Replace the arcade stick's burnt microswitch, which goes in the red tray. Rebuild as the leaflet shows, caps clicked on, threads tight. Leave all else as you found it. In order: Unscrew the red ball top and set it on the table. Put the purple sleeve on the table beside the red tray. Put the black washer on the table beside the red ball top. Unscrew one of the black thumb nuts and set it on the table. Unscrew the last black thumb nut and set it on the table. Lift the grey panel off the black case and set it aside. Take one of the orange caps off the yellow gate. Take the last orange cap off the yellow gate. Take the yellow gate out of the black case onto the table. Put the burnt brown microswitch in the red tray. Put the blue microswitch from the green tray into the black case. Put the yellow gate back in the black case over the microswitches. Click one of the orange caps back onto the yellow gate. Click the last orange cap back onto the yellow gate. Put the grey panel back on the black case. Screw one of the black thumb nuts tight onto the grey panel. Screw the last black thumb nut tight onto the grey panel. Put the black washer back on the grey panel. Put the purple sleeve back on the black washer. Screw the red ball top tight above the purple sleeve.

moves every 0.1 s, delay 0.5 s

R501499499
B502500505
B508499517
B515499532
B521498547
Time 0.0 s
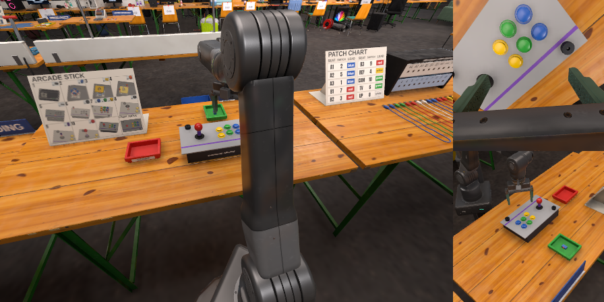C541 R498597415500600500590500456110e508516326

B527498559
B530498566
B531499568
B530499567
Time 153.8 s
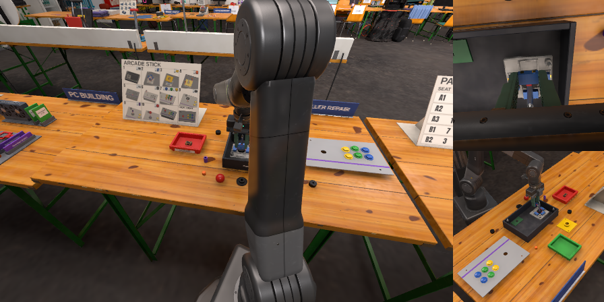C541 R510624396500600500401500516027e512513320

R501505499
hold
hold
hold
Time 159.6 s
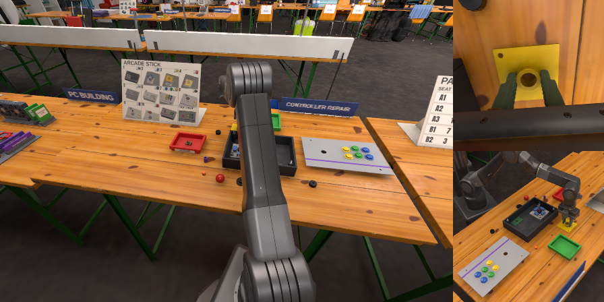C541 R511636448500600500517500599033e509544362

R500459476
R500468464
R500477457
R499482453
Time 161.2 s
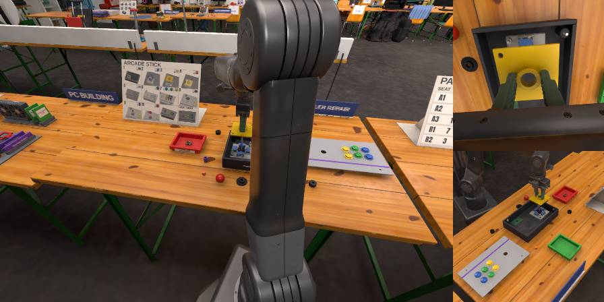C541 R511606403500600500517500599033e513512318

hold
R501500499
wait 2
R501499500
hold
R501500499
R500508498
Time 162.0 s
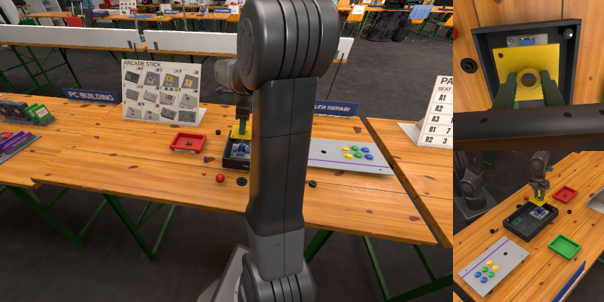C541 R511607403500600500517500599033e513512318

R500516498
R500520499
R501521499
R501522499
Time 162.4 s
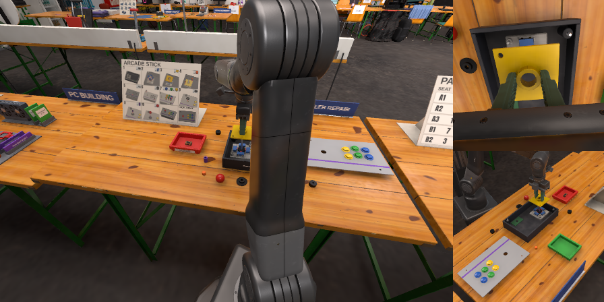C541 R511608403500600500517500599033e513512318

R501521499
R500517499
R500511499
R500507499
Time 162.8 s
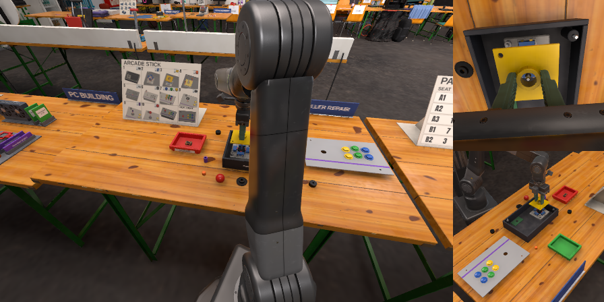C541 R511616403500600500517500599033e513514321

R501506499
R501506499
R501506499
R501505499
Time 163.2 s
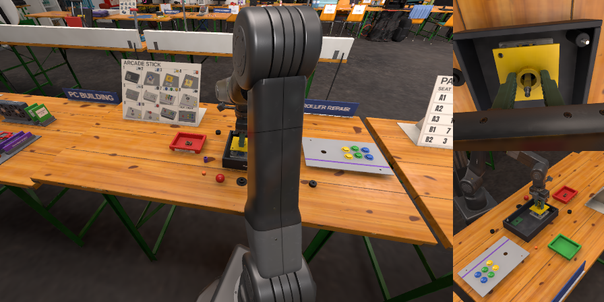C541 R511624403500600500517500599033e512515325

R501504499
R501503499
hold
hold
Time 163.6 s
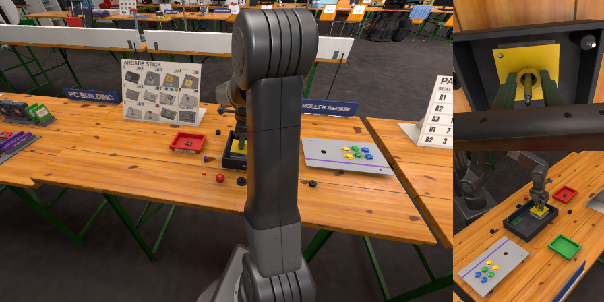C541 R511627403500600500517500599033e511516326

R501499499
hold
hold
hold
R501499499500500500514
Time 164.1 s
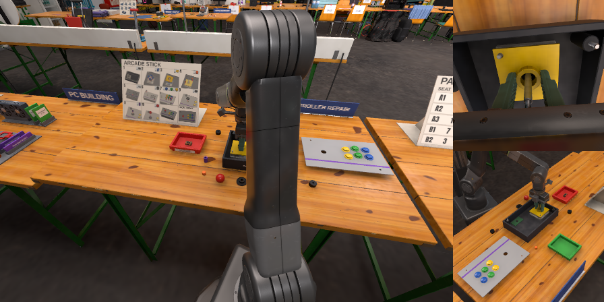C541 R511628403500600500517500599033e511516327

R501499499500500500513
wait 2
R500496499
R500487499
R500477499
R500472499
R500471499
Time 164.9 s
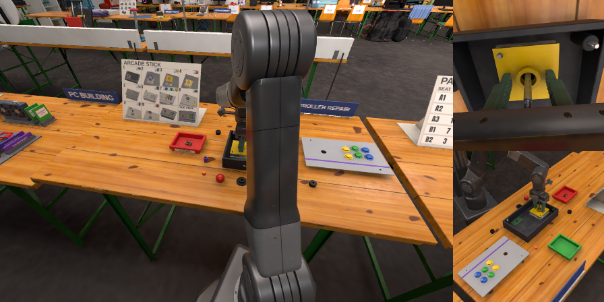C541 R511628403500600500517500599047e511516327

R501471499
R499474497500500500481
R494479494
R486487489
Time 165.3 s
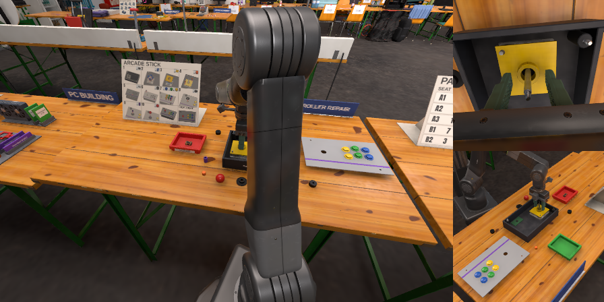C541 R511621403500600500517500599046e512514323

R476495481
R468501474
R463505471
R461508470
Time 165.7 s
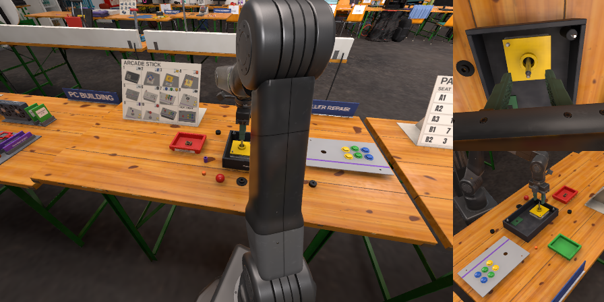C541 R510609402500600500517500599046e513512317

R461510469
R463512470500500501500
R466516473
R471520477
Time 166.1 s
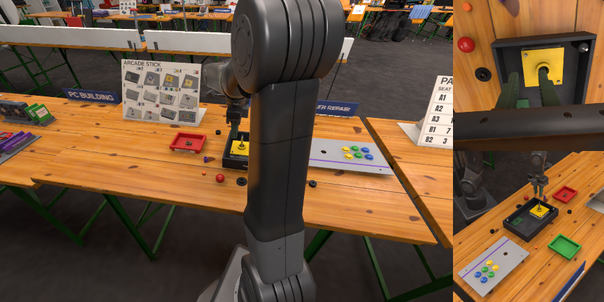C541 R499608394501600500517500599027e511510310

R479525483
R487527490
R494524495
R498518498
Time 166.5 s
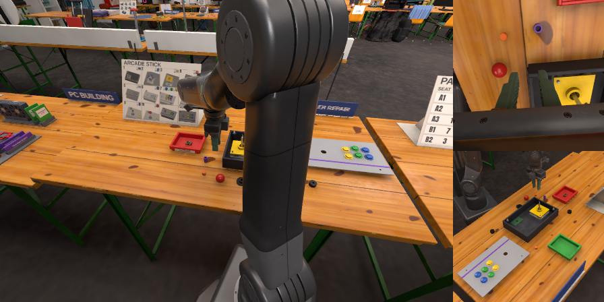C541 R482613381500600500517500599027e507509304

R501509499
hold
R501499499
hold
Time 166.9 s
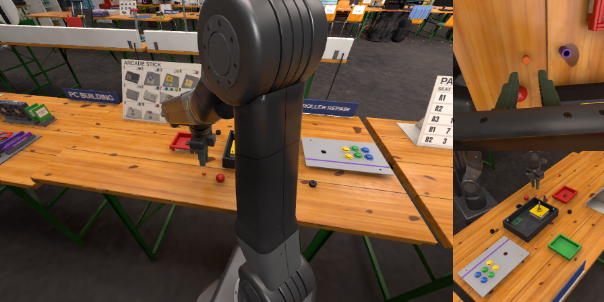C541 R474624375500600500517500599027e503510307

R500502500
R501510500
R501516499
R501517499
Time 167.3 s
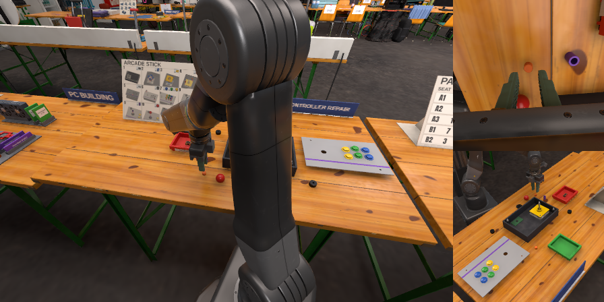C541 R474628374500600500517500599027e502511308

R501514499
R501511500
R501508499
R501504499
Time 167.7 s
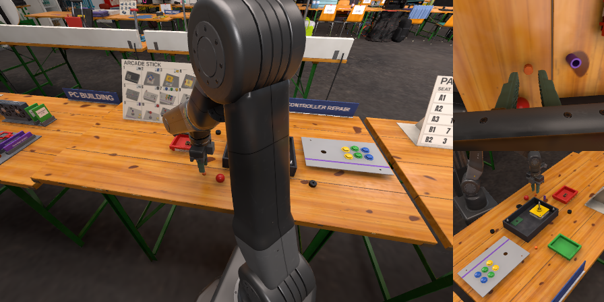C541 R474632374500600500517500599027e500512310

hold
hold
R500499500500500500480
hold
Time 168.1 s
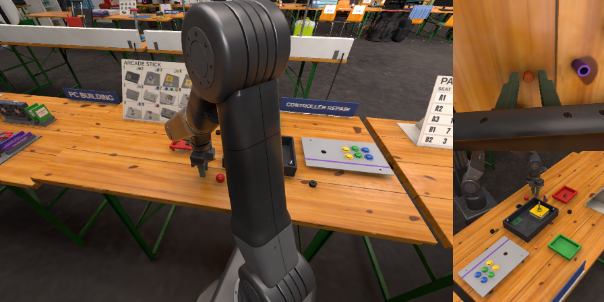C541 R474637374500600500517500599027e498513313

hold
hold
hold
R501500499
hold
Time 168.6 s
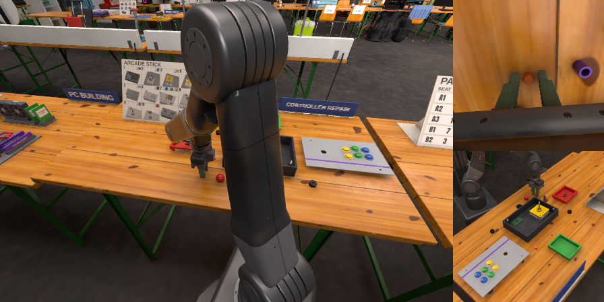C541 R473638374500600500517500599021e498513314

hold
R501488499
R501476499
R501464500
R501458501
R507461504
R515470510
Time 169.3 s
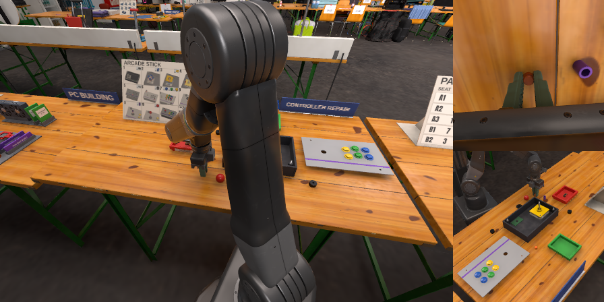C541 R474637374500600500517500599014e499513312

R525482519
R534492526
R539497530
R540499530
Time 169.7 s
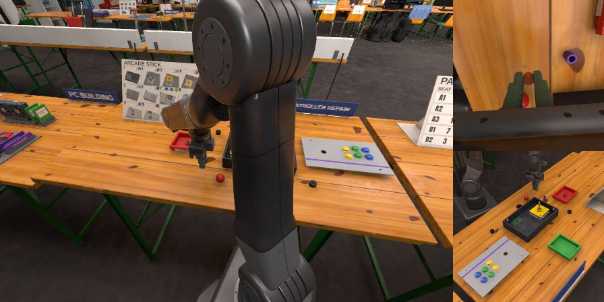C541 R474621375500600500517500599014e505509304

R537503527
R531507522
R519512514
R509515506
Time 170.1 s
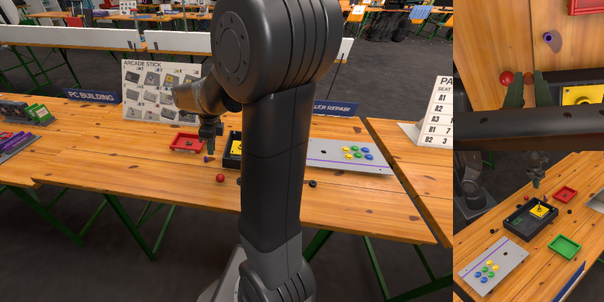C541 R486614384499600500517500599014e508510308

R503511501
hold
hold
hold
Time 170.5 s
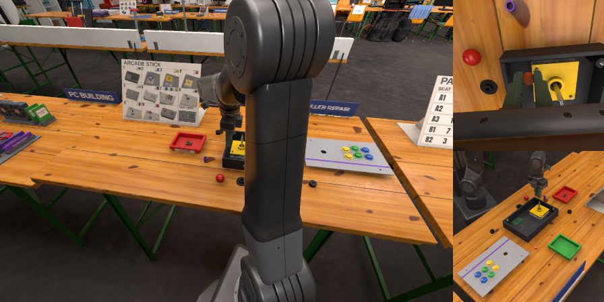C541 R500617395500600500517500599014e510512316

R500507499
R500514499
R500513499
R501507500
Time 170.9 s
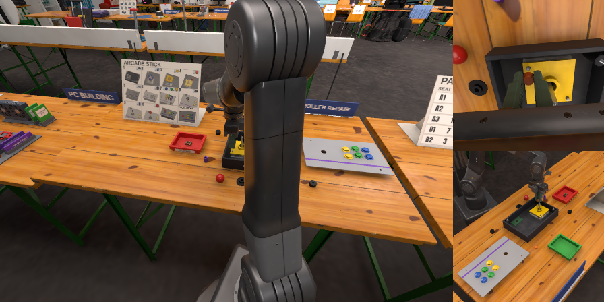C541 R501620396500600500517500599014e510513318

R501505499
R501506499
R500506499
R501506499
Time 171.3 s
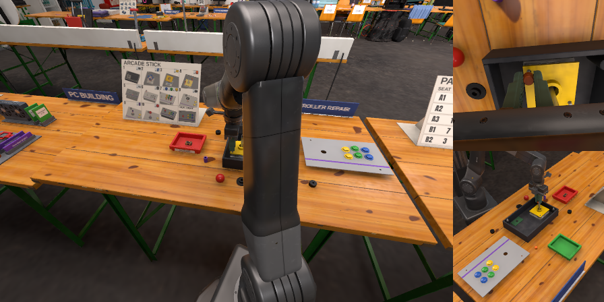C541 R501625396500600500517500599014e509514320

R501506499
R501508499
hold
hold
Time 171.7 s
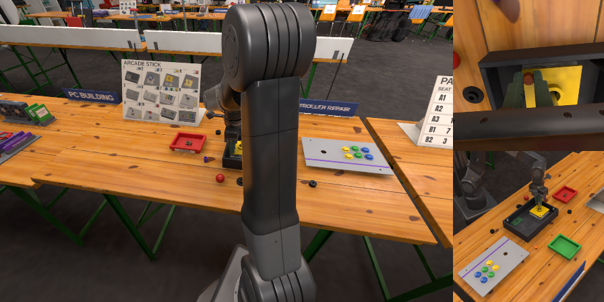C541 R501628396500600500517500599014e508514322

R501500500500500500500
hold
hold
hold
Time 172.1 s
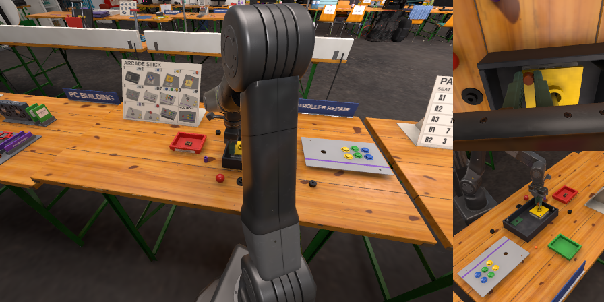C541 R501628397500600501517499599014e508514322

hold
hold
hold
R501499499
R501500499500500500515
R501500499500500500513
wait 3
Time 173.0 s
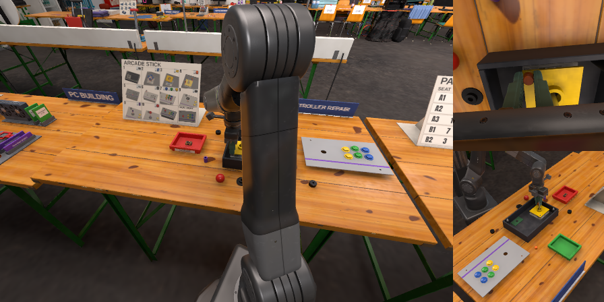C541 R501628396500600500517500599014e508514322

hold
R500497499
R500491499
R501483499
R502473499
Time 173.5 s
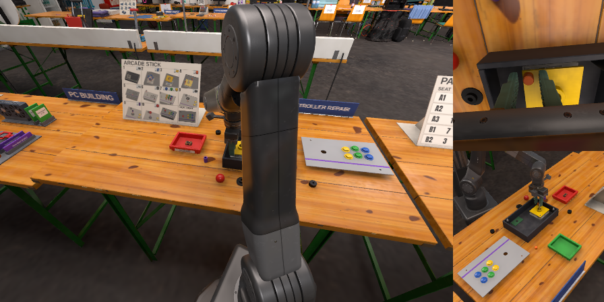C541 R501628396500600500517500599027e508514322

R504466501
R513463506
R524467511
R535479517
